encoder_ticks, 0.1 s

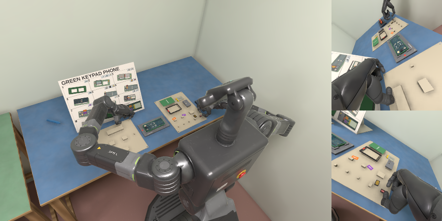R joints -11 61 -2 129 44 -60 40, 367 -303 20, 0 17 -98, 100 2 0, 5, tips 18 32 106, 18 62 108, 7 44 74, -10 41 66, -22 39 60. L joints 78 38 -89 73 114 -58 -62, 532 143 32, 0 0 -100, -9 100 0, 29, tips 16 -16 107, 16 -78 108, 6 -44 74, -10 -40 66, -22 -39 60. Torso joints 295. Base. Camera -211 437 1015, 53 -41 -74, -54 -84 9
1921,2742,2029,3516,2544,1367,2499,5,18,32,106,18,62,108,7,44,74,-10,41,66,-22,39,60,2939,2476,1034,2874,3349,1389,1346,29,16,-16,107,16,-78,108,6,-44,74,-10,-40,66,-22,-39,60,295,0,0,2048

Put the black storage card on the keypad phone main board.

1918,2738,2031,3517,2533,1359,2510,5,18,32,106,18,61,108,7,44,73,-10,41,66,-21,39,59,2940,2476,1034,2874,3349,1389,1347,30,15,-17,107,16,-77,108,6,-43,74,-10,-40,66,-21,-39,59,295,0,0,2048
